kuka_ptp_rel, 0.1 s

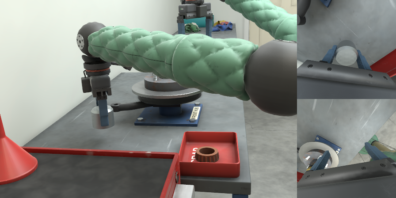R joints 144 60 -115 128 -56 93 -53, 526 -266 216, -1 0 -100, -90 -44 0, 110. L joints 101 27 -92 85 -81 93 -115, 866 48 68, 0 0 -100, -13 99 0, 59. Torso joints 448. Camera 827 935 373, -9 -95 -29, -99 12 -7

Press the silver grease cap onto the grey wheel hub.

R: GRIP(110.0)
L: PTP_REL {A1 1.41, A2 -0.33, A3 0.23, A4 -0.01, A5 1.24, A6 0.90, A7 0.48}
L: GRIP(49.3)
